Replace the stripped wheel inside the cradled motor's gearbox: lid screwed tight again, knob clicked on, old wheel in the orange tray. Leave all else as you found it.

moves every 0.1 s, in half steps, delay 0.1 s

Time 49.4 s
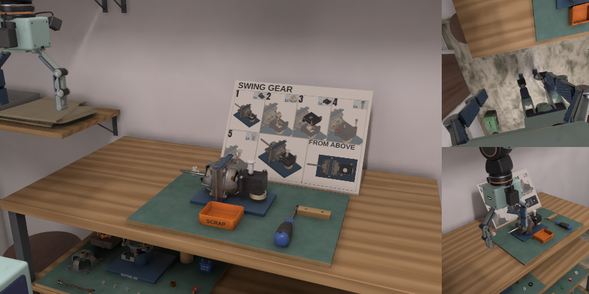C520 R398557472500600500595500470138e398463388

hold
B504498500
B515494500
B530489500
B543485499
B551482499
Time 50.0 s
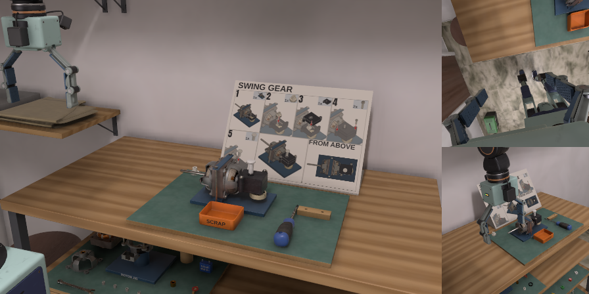C520 R406557481501600500595500470138e406463397

B552481500
B548483500
B540486499
B528490499
B513495500
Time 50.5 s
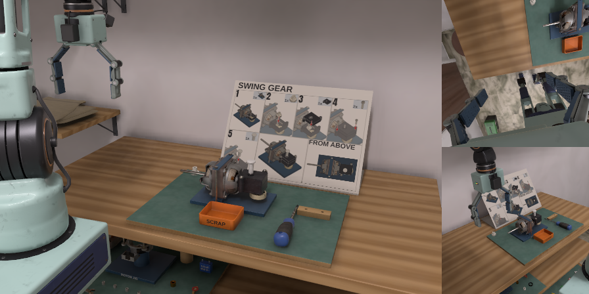C520 R422557502500600500595500470138e421463417

hold
hold
hold
hold
hold
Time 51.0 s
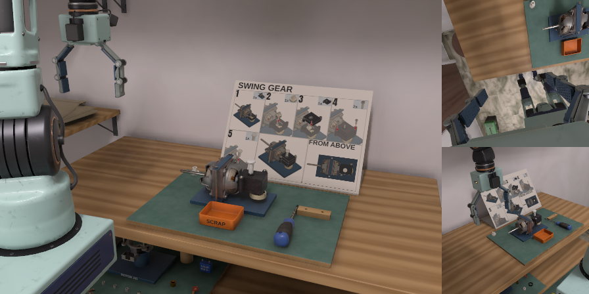C520 R421557502500600500595500470138e421463417

hold
R533510499500516500460
R567518500500532500460
R591526500500542500460
R602530502500550500460
R606530500500552500460
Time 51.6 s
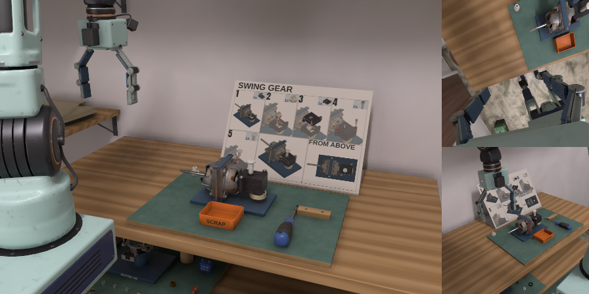C520 R436561502500600500585500447115e423464421

R609530500500552500460
R606528500501552498460
R608530501500552497465
R608530501500552497500
R609530500501552498500
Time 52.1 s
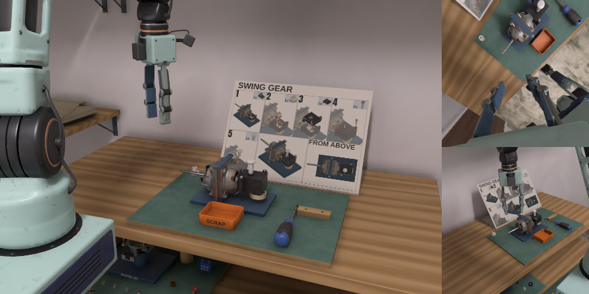C520 R466570502500600499549500413044e428468432

R606528500501552498500
R606530500501552498500
R608532501501552498500
R606530500501552498500
R606528500500552497500
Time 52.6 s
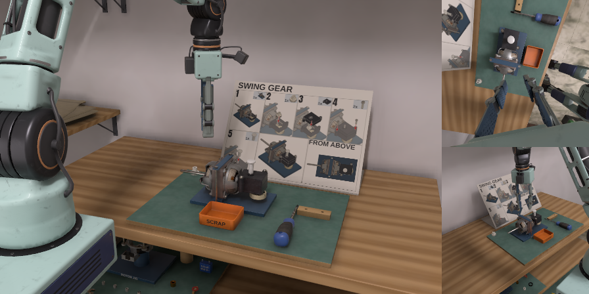C520 R495578502499600500501500400044e439476447

R603528500500550497500
R589526501501542498500
R567520500501532498500
R535508499501518498500
hold
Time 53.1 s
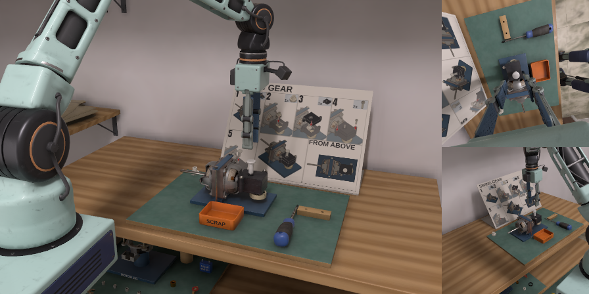C520 R518584502499600499463499407044e450486456

hold
hold
R491512498498498499500e488500505
R483522495
R486534495
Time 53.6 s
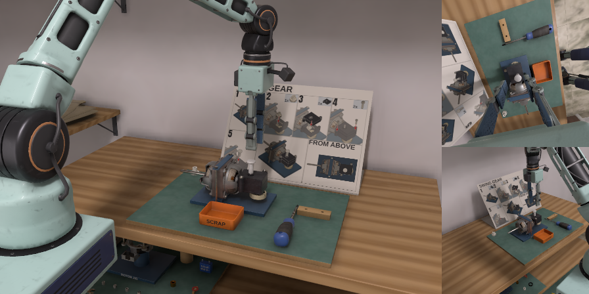C520 R517586502500600499463499407044e448486457

R496540499
R500542500
R500536500
R498520499
hold
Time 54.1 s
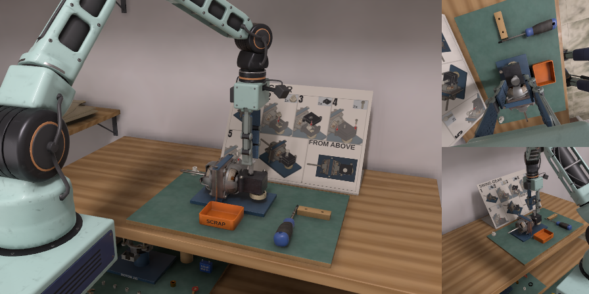C520 R516596502500600499463499407044e449489459

hold
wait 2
R500500500500498500460
R500500500500498500460
R501500498500500500460
R500500500500500500464
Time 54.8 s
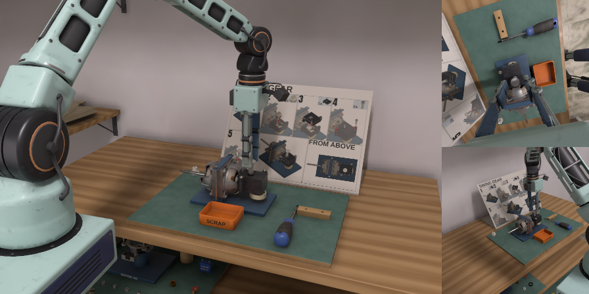C520 R516596502500600499464499407030e449488459

hold
R500500500
hold
hold
R500494500
